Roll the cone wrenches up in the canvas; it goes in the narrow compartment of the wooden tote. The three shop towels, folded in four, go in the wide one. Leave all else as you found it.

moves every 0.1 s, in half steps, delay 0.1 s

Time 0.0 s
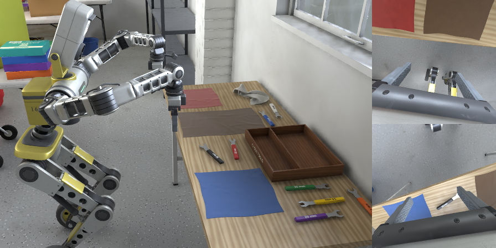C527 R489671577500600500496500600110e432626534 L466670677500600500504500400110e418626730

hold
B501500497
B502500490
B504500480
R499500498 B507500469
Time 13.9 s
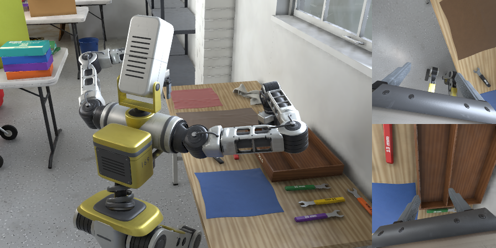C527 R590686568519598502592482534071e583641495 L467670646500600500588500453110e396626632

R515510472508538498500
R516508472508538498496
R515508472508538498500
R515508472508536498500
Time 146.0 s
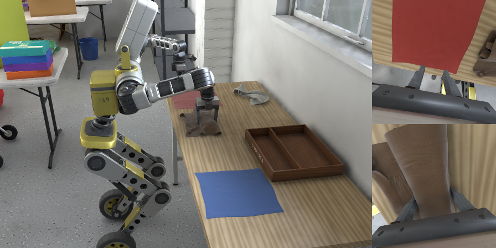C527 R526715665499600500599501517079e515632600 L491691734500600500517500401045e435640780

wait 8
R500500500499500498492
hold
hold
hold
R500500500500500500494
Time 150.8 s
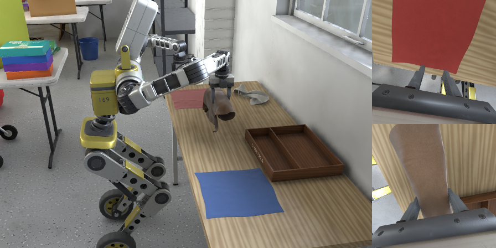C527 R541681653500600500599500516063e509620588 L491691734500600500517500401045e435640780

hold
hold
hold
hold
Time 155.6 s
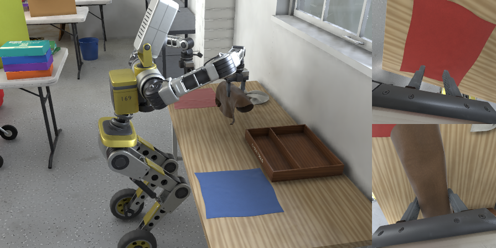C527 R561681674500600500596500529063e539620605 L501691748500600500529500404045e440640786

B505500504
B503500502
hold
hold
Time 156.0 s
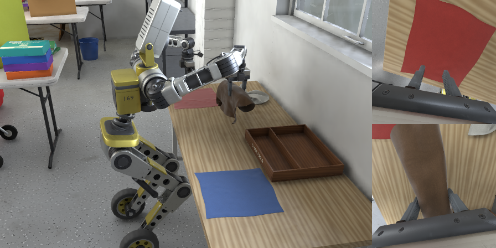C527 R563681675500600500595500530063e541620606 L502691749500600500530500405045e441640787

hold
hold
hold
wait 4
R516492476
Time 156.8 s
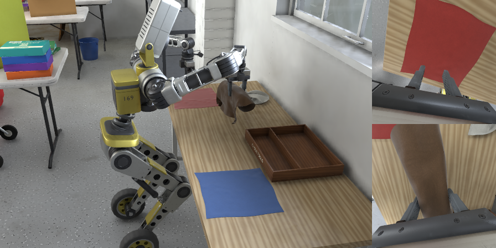C527 R562681675500600500595500530063e540620606 L502691749500600500530500405045e441640787

R533486450501502497500
R541484437501504496500
R538484440
R538484440499504496500
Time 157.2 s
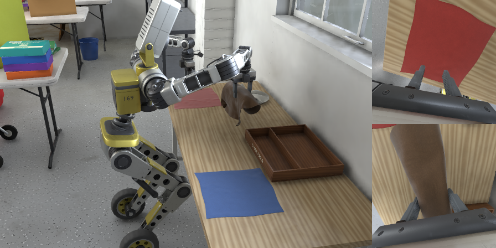C527 R570679663502600500596498528063e540621597 L502691749500600500530500405045e441640787

R540482440501504496500
R540482440501502496500
R541484441501502496500e491500463
R540486440501504496500e489500466
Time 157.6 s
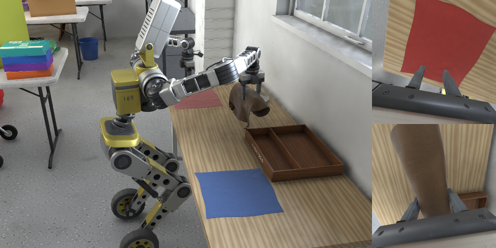C527 R579676650505600501596495526063e538621588 L502691749500600500530500405045e441640787

R538486440e490502468
R538486440501502496500e494504473
R541488441501502496500e494506475
R541490441501504496500e495508476
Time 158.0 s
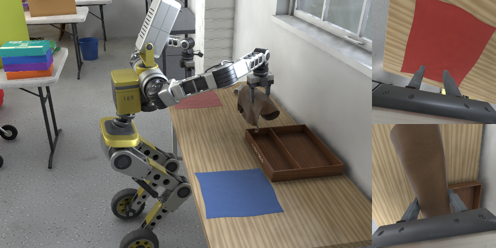C527 R587674637507600502597492524063e537623581 L502691749500600500530500405045e441640787

R538492440e493508477
R538492440501502496500e493508477
R540494440501502496500e494508481
R541496441501504496500e497508484
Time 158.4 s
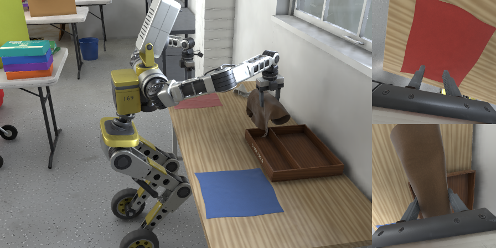C527 R596673624510600502597490522063e535625577 L502691749500600500530500405045e441640787

R540496440501504496500e498508486
R540496440501502496500e499508490
R540498440501502496500
R539496442501504496500
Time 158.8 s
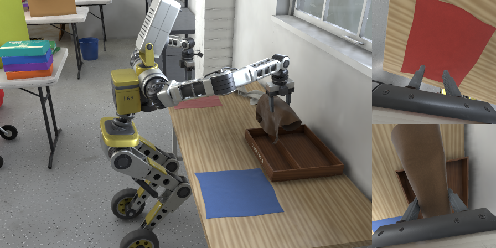C527 R604673611512599503597487520063e535627574 L502691749500600500530500405045e441640787

R539494442501504496500
R539496442501502496500
R535502445499502496500
R531508453499502496500
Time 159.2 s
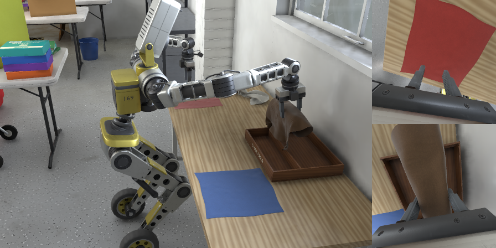C527 R613674599515599503597485518063e537629575 L502691749500600500530500405045e441640787

R526514463501502496500
R522518468
R518518469499502498500
R511510482
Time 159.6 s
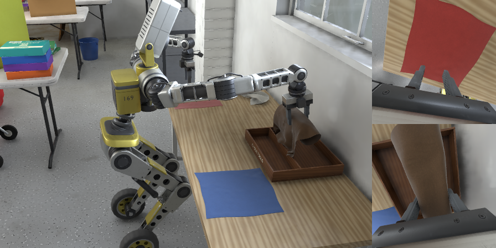C527 R618678591517599503597483517063e538633576 L502691749500600500530500405045e441640787

hold
hold
hold
R500496500
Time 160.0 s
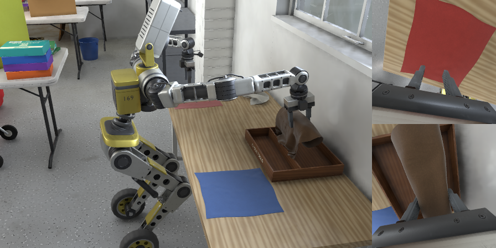C527 R618679591517599503597483516063e538633576 L502691749500600500530500405045e441640787

hold
hold
hold
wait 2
R511492501502500493500
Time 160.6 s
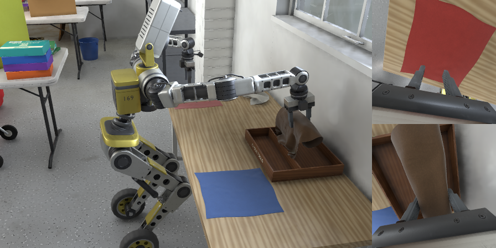C527 R618679591517599503597483516063e539633576 L502691749500600500530500405045e441640787

R524490503503500489500
R529488506502500487500
R528490508502500487500
R525494505501500489500
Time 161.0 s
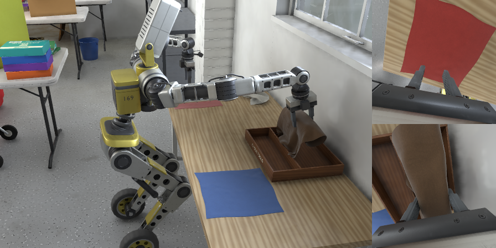C527 R623678591524597504596476516063e539633578 L502691749500600500530500405045e441640787

R520502502501500491500
R515512502
R509520501
R507524502
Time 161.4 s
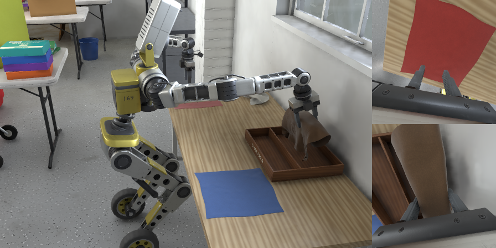C527 R627680592529596505594471516063e540635579 L502691749500600500530500405045e441640787

R504522501
R503512501
hold
hold
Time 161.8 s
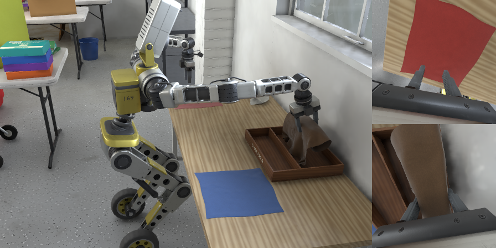C527 R628684592529596505594471516063e541637580 L502691749500600500530500405045e441640787

hold
hold
hold
hold
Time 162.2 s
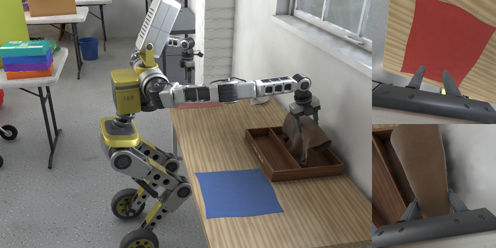C527 R628684592529596505594471516063e541637580 L502691749500600500530500405045e441640787

R498494501
hold
hold
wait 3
R482508497499500504500
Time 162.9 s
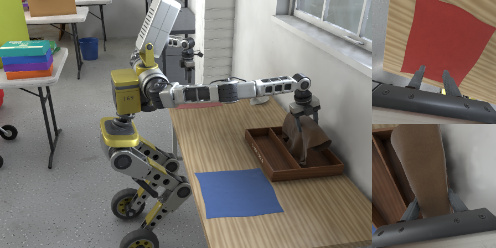C527 R628684592529596505594471516063e541637580 L502691749500600500530500405045e441640787

R469522493497500511500
R462528491498500513500
R460526493498500513500
R460524493498500513500
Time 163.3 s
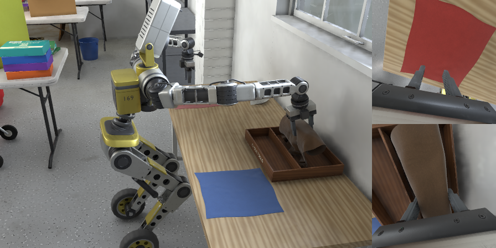C527 R621690591521598504596479516063e539638574 L502691749500600500530500405045e441640787

R460522493498500513500e490496482
R458520492498500513500
R456516493498500513500
R456514493498500513500
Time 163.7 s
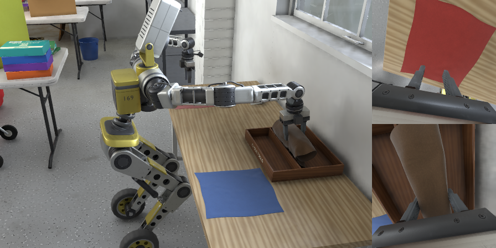C527 R612695589511599502598488516063e536638570 L502691749500600500530500405045e441640787

R458514494499500511500
R458510494499500509500
R458508494499500509500
R460506493499500509500
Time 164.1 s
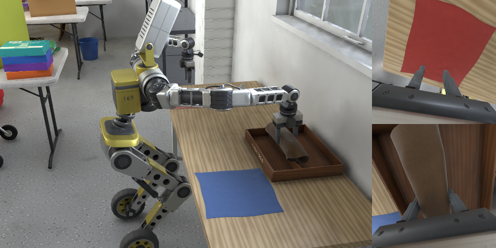C527 R604698588505600501599495516063e533638564 L502691749500600500530500405045e441640787

R460504491
R460504493499500504500
R460504493500500506500
R463504495
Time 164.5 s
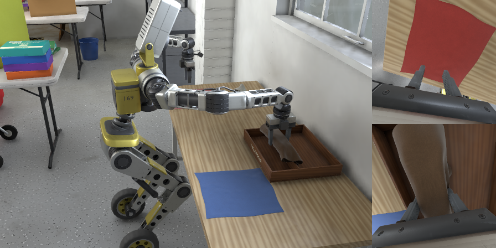C527 R596699587503600501599497517063e528639558 L502691749500600500530500405045e441640787

R467508494
R475516495
R484522496
R491530497498500507500
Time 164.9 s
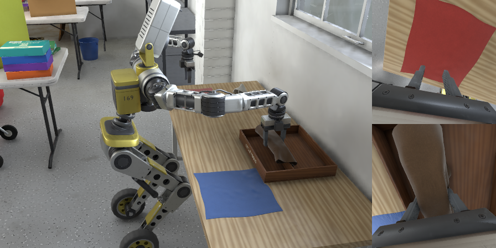C527 R592700586504600501599496516063e525640555 L502691749500600500530500405045e441640787

R491540497
R488548495
R484556495
R481562491
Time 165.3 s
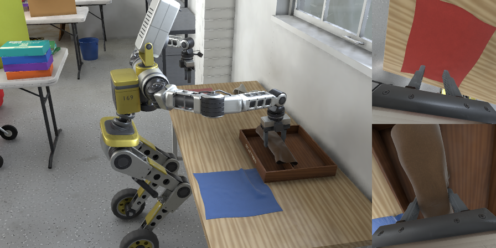C527 R594702587507600502598492516062e525641555 L502691749500600500530500405045e441640787

R478566490e511512509
Re511510509
hold
R471560488
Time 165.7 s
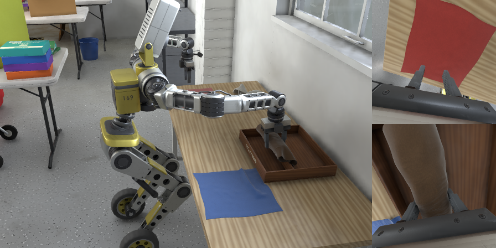C527 R595703587509600502598491517062e525641555 L501691749500600500530500405045e441640787

hold
hold
hold
hold
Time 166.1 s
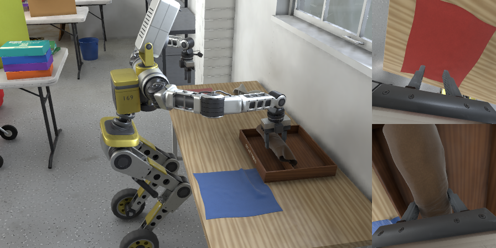C527 R595703587509600502598490517062e525641555 L501691749500600500530500405045e441640787

hold
hold
R473554487495500518490
R487528493497500511490
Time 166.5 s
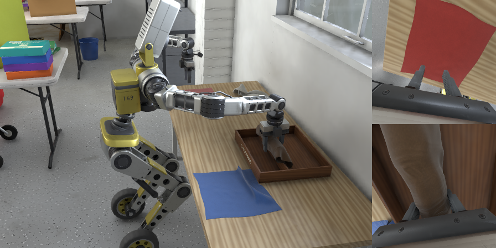C527 R592708586504600501598496517055e525642555 L502691749500600500530500405045e441640787

R491518497497502509490
R491520497498502507490
R492520496499500504490
hold
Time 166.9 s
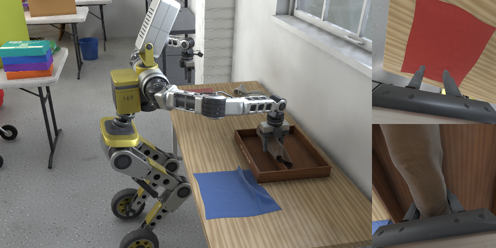C527 R592707586503600501599497517054e526642555 L502691749500600500530500405045e441640787

hold
hold
hold
hold
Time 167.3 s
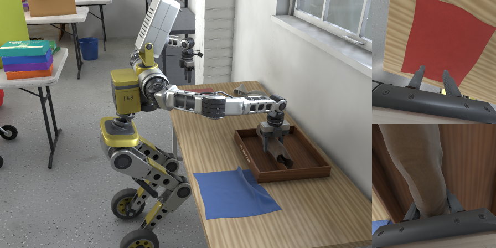C527 R592707586503600501599497517053e526642555 L502691749500600500530500405045e441640787

hold
hold
hold
hold
hold
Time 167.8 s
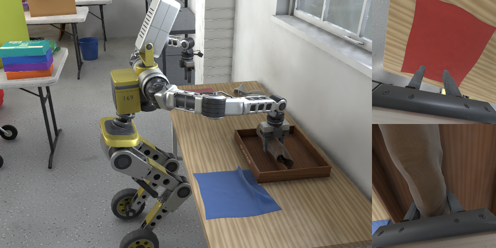C527 R592707586503600501599497517053e526642555 L502691749500600500530500405045e441640787

hold
hold
R492512496
R492500496
R492492496
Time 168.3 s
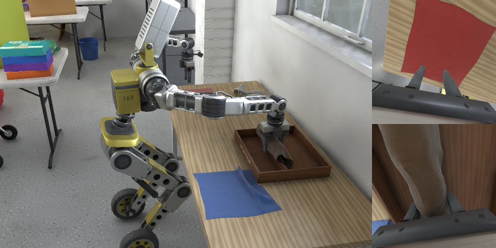C527 R592707586502600501599498517053e526642555 L502691749500600500530500405045e441640787

R495484497499500504500
R497478499499500503490
R501472502498500501490
R501472502500500500490
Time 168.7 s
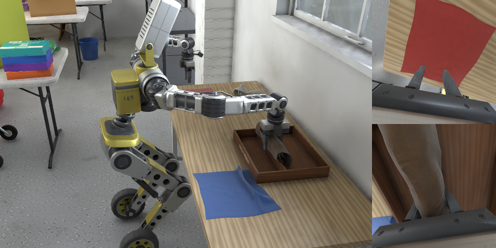C527 R591704586500600500599500517048e526641555 L502691749500600500530500405045e441640787

R500472500500500500490
R500474500500500500490
R500474500
R500474500
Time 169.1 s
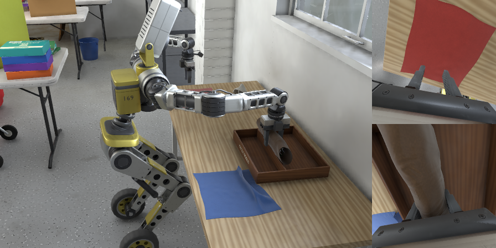C527 R591699586500600500599500517047e525639555 L502691749500600500530500405045e441640787

R500474500
R500482500
hold
hold
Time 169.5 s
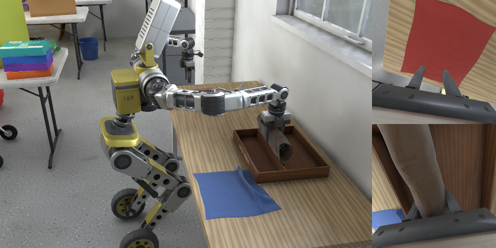C527 R591695586500600500599499517047e525638555 L502691749500600500530500405045e441640787

hold
hold
hold
R500498500
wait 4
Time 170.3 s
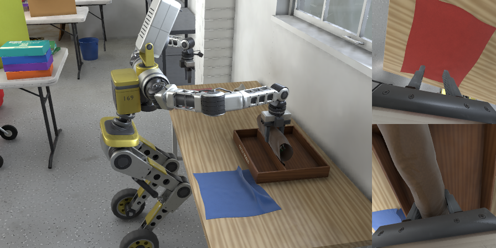C527 R591695586500600500599500517047e525639556 L502691749500600500530500405045e441640787

hold
hold
hold
hold
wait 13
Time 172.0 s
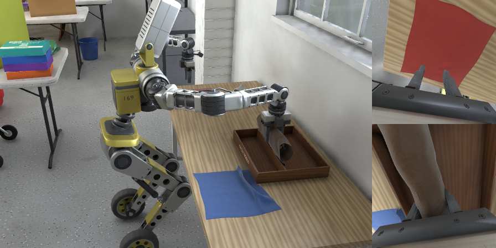C527 R591695586500600500599499517047e525639556 L502691749500600500530500405045e441640787

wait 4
R487494500e492494494
R476490497e483492486
R471488494e480500481
R471490494501500502500e480504481
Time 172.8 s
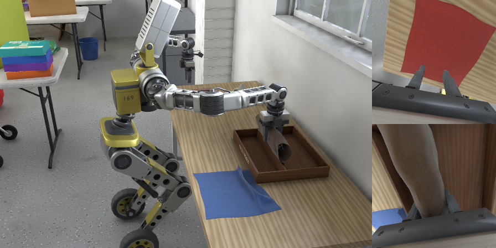C527 R588694585501600500599499517047e522638553 L502691749500600500530500405045e441640787

R471492494
R471494494
R472498496
R470502497
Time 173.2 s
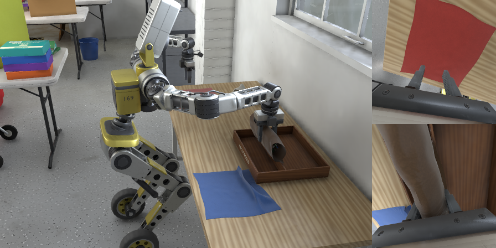C527 R582694584500600500599500517047e518640549 L502691749500600500530500405045e441640787

R469502495
R474500496
R482498497
hold
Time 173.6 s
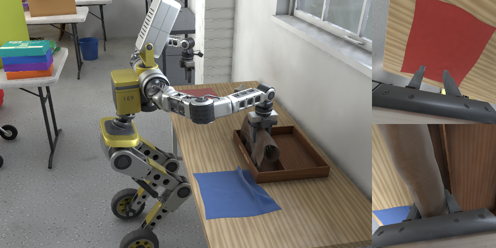C527 R576695583500600500599500517047e514642546 L502691749500600500530500405045e441640787

hold
hold
hold
hold
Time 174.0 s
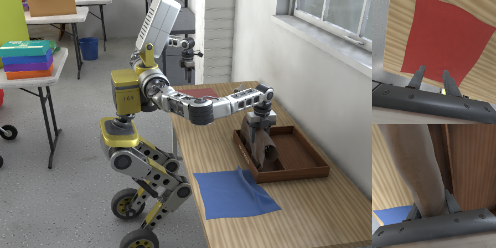C527 R576695583500600500599500517047e514642546 L502691749500600500530500405045e441640787

hold
hold
hold
hold
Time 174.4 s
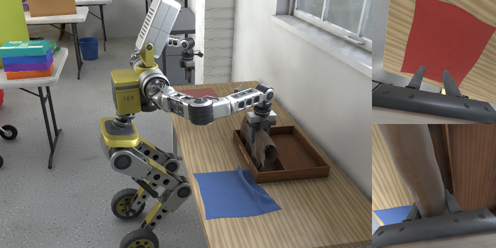C527 R576695583500600500599500517047e514642546 L502691749500600500530500405045e441640787

hold
hold
hold
hold
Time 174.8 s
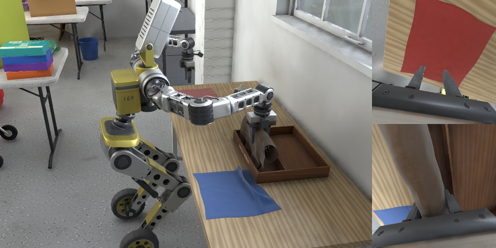C527 R576695583500600500599500517047e514642546 L502691749500600500530500405045e441640787

hold
hold
hold
hold
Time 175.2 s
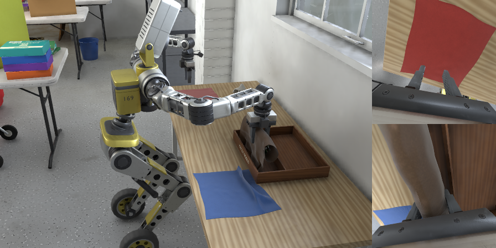C527 R576695583500600500599500517047e514642546 L502691749500600500530500405045e441640787

hold
R503476501
R507456502
R509446503
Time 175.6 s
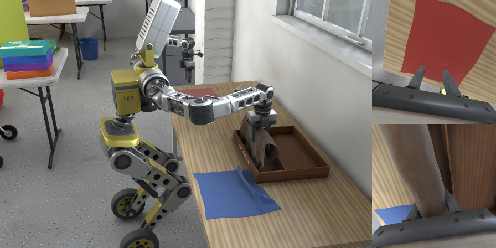C527 R577691583500600500599500517047e515641546 L502691749500600500530500405045e441640787

R511448503
R518452503
R522456504
R526460504
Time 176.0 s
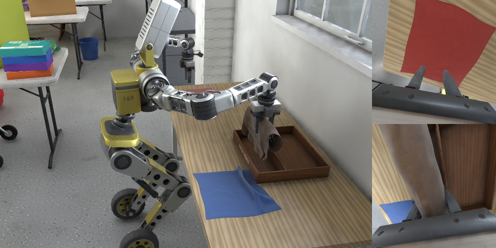C527 R580681584500600500599500517047e518637549 L502691749500600500530500405045e441640787

R533464506
R538470507e526472532
R540478509e527476534
R544486507e528484535
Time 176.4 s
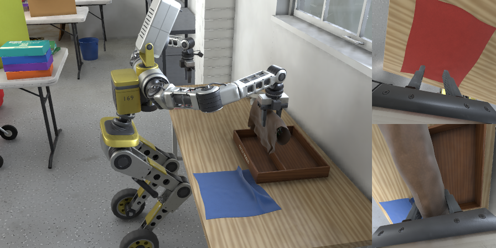C527 R588675585500600500599500517047e523632556 L502691749500600500530500405045e441640787

R546492507e529486539
R547492509
R547496509
R542502508
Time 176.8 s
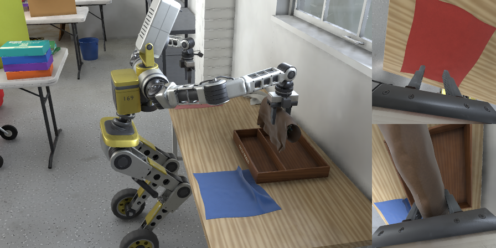C527 R598675587500600500599500517047e530630565 L502691749500600500530500405045e441640787

R538508507
R531516505
R522524504
R511528501
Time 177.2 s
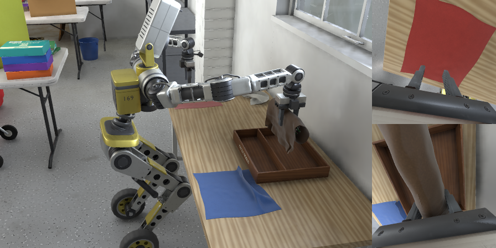C527 R605679588500600500599500517047e535632571 L502691749500600500530500405045e441640787

R503528501
R498530501
R497528499
R497518499
